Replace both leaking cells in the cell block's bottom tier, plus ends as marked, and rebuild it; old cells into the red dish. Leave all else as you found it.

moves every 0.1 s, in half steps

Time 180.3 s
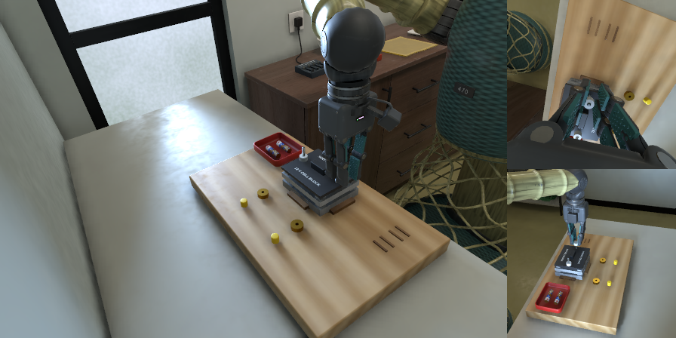C537 R532598370500600500415500447017e532516488

R501524498499500502511
R503512499
R502504501
hold
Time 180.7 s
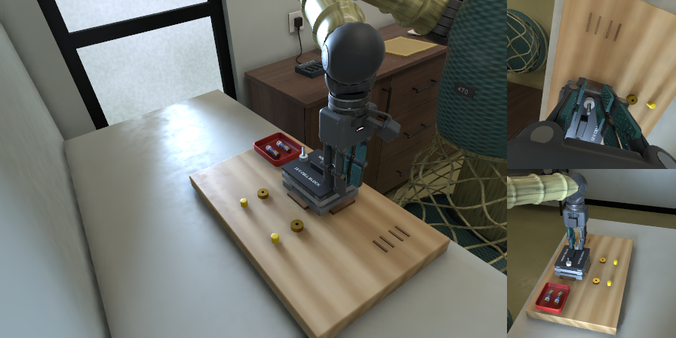C537 R532601370499600500415499448028e531517488

hold
hold
hold
hold
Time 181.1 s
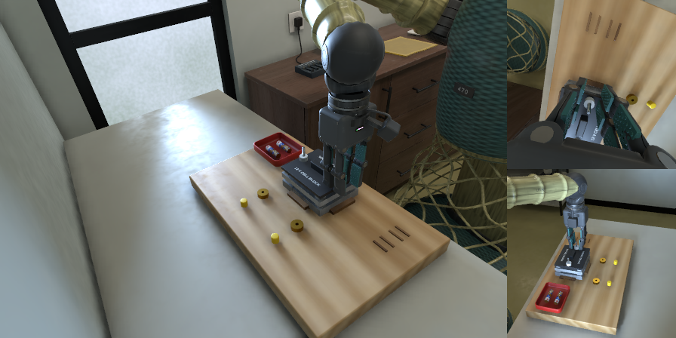C537 R532601370499600500415499447028e531517488

hold
hold
hold
hold
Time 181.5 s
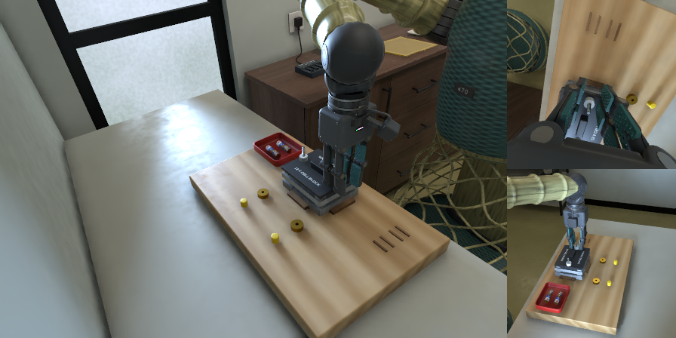C537 R532601370499600500415499447028e531517488

hold
R500486500
R500472500
R500462500
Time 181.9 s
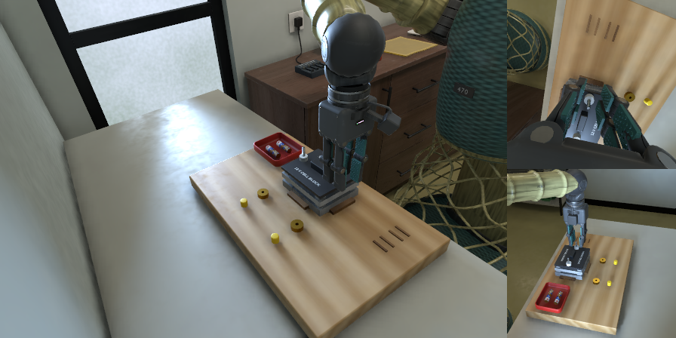C537 R532597370499600500415499447028e532516488

R496460498501500498507e503492503
R476458486e502500496
R449462471e503506477
R427480457e501522460
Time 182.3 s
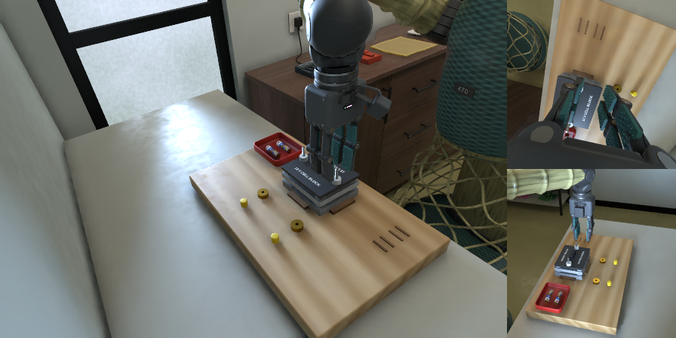C537 R524588366500600500415500447035e533515486

R417506451e499536450
R424542458e494548452
R442568468
R468572483
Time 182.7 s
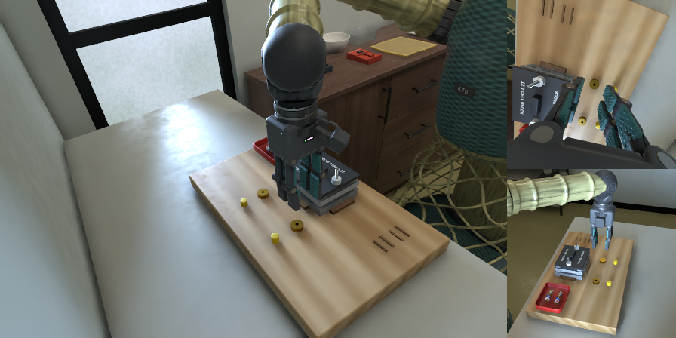C537 R509598358501600501415501447035e532525476

R490558494
R500532500
hold
hold
hold
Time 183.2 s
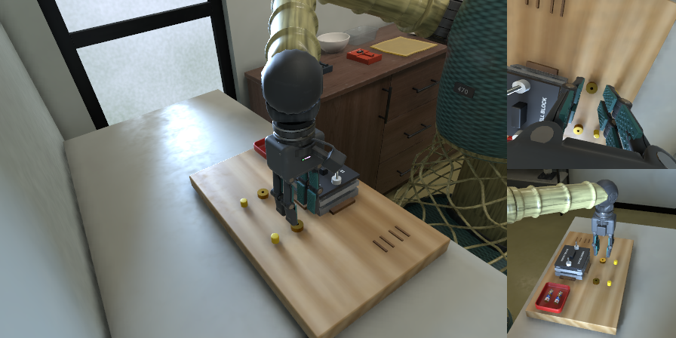C537 R509604358500600500415500447035e531528475

R497524501e493516501
R497548501e488528502
R497550501
R498534499
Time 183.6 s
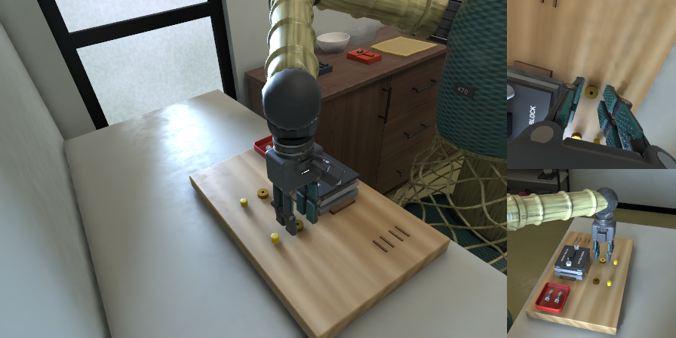C537 R508612358500600500415500447035e529532474

R501516498
hold
hold
R501498503500500500465
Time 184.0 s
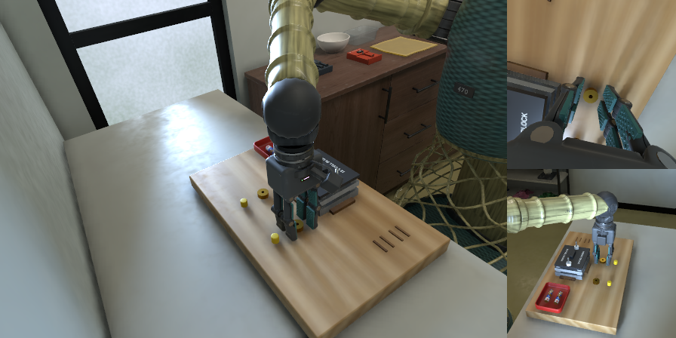C537 R508614358500600500415500447035e529533474

hold
R500500500
hold
hold
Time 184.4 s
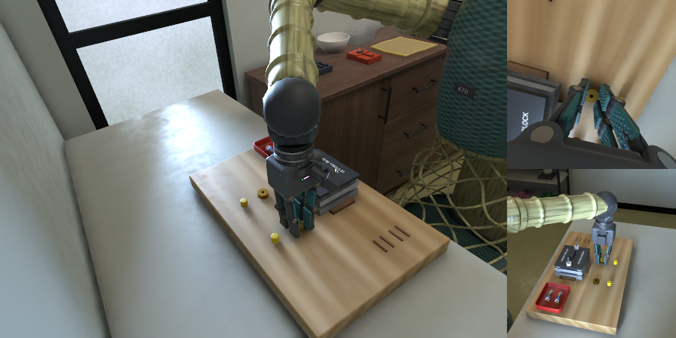C537 R509614358500600500415500447020e529533474

hold
R500470500
R502436501e508474508
R504410502e511464509
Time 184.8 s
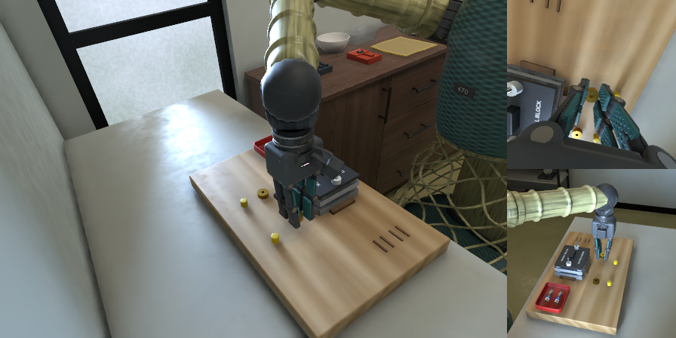C537 R509605358500600500415500447020e530530475

R511404505e515456511
R533414514e516448524
R558432526e513448536
R576460536e509456542
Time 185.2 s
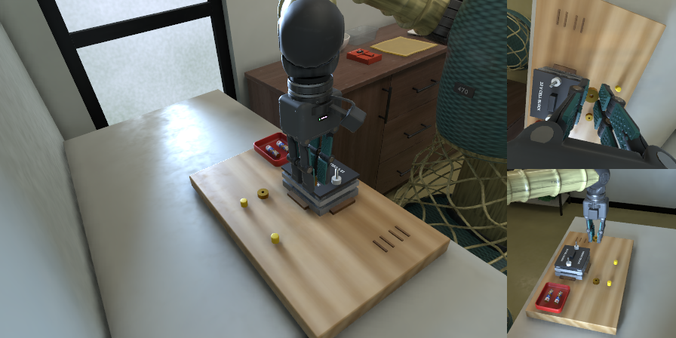C537 R517588362499600500415499447020e533519480

R582484538e504464543
R571500531e502476533
R553502524e502484522
R530502512e501494513
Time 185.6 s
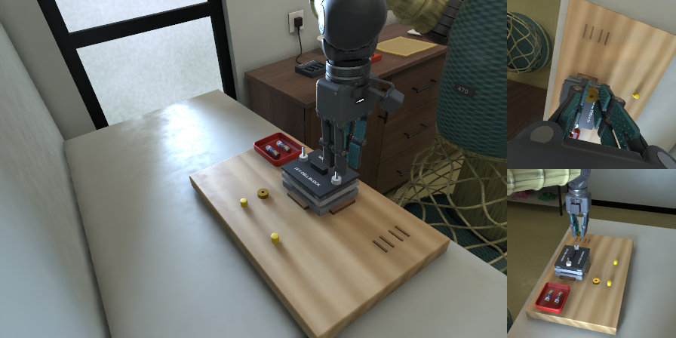C537 R531587368500600500415500447020e534513487

hold
hold
hold
R494510519
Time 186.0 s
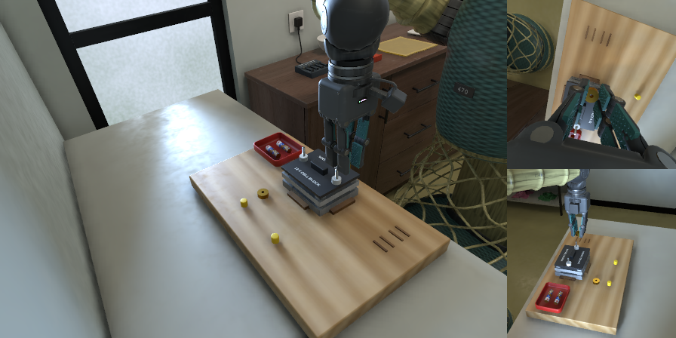C537 R531588368500600500415500447020e534513487

R487522536499500502500
R489522528
R496518509
R501514498
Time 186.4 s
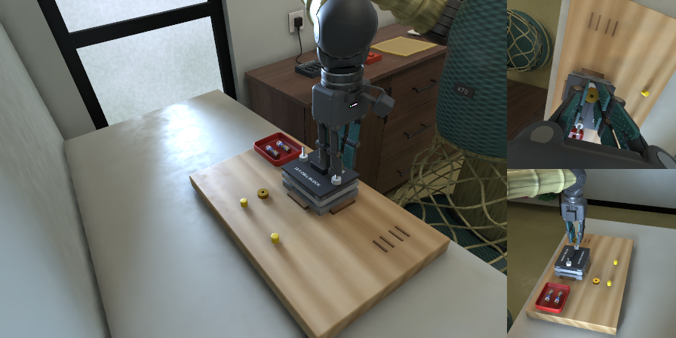C537 R530593373500600500415500448020e532513492

R501510498
R500506500
hold
hold
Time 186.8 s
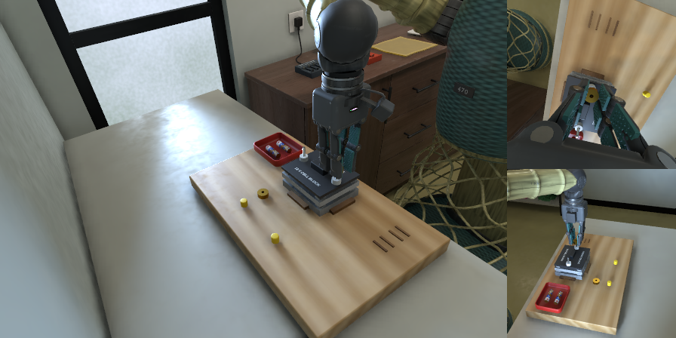C537 R530594373500600500415500448020e532514492

hold
R500502500500468500500e488520504
R500506500500432500500
R499510502500412500500e478540506
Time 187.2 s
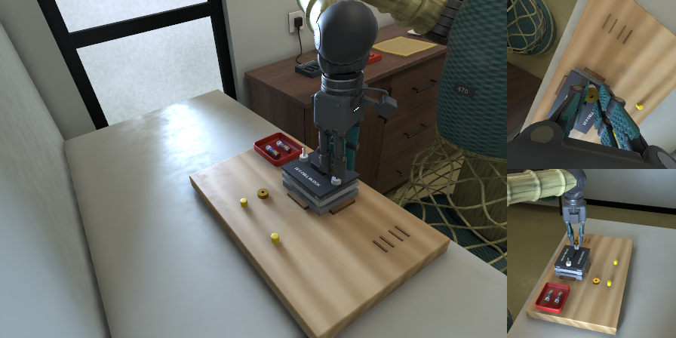C537 R530595373500600500437500423020e530517492

R500510500500400500500e478544506
R500510500502396501500e480544502
R500510500502396501500e482538501
R500508500500412500500e484534502
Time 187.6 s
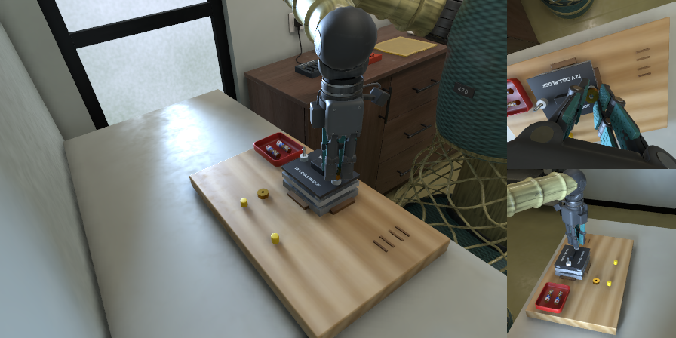C537 R530597373500600500508500400020e526526493

R500508500500440500500e488526502
R500504500500504500500
R501502498500568500500e510478497
R501502498500600500500
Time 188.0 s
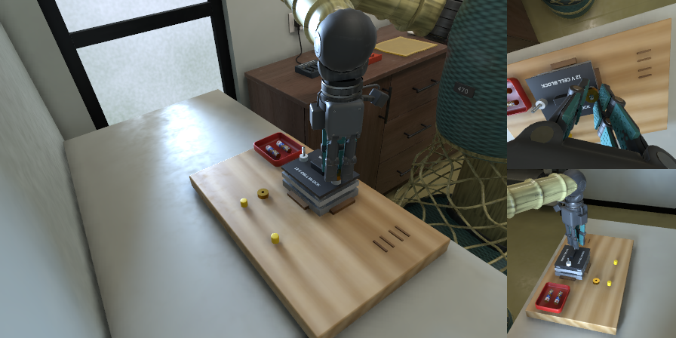C537 R530597373500600500491500400020e525527493

R501502498500608500500e517464496
R500502500498608499500
R500502500498606499500e519464495
R500502500500606500500
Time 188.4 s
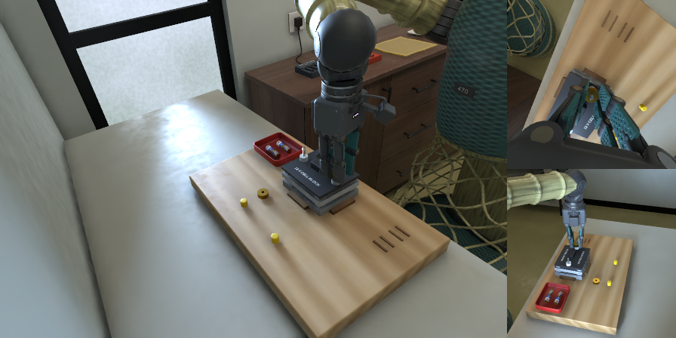C537 R530597373500600500422500437020e529519492

R500502500500606500500e523462492
R500502500500608500500
R500502500500610500500e529458488
R500502500500612500500
